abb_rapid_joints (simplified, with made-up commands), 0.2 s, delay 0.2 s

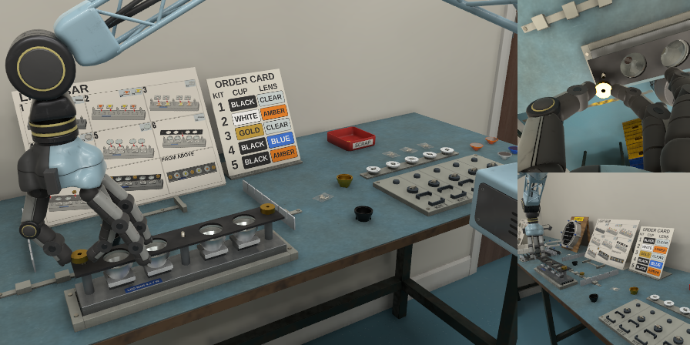R joints -35 63 52 77 -50 64 -166, 422 722 917, -1 0 -100, -19 -98 0, 19, tips 0 -22 175, 30 95 176, 0 19 177, -30 96 176. Torso joints 524. Base. Camera -289 663 1308, 88 -28 -39, -32 -95 -4
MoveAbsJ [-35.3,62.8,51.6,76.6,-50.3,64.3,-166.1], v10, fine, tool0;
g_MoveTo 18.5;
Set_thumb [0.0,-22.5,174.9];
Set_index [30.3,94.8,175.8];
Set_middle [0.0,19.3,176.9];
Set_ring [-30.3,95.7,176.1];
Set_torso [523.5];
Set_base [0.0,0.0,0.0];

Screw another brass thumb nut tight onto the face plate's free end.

MoveAbsJ [-35.0,62.9,51.5,76.1,-50.2,64.4,-166.6], v30, fine, tool0;
g_MoveTo 3.6;
Set_thumb [0.0,-4.1,167.3];
Set_index [30.3,94.8,175.7];
Set_middle [0.0,-8.9,164.1];
Set_ring [-30.3,95.6,176.2];
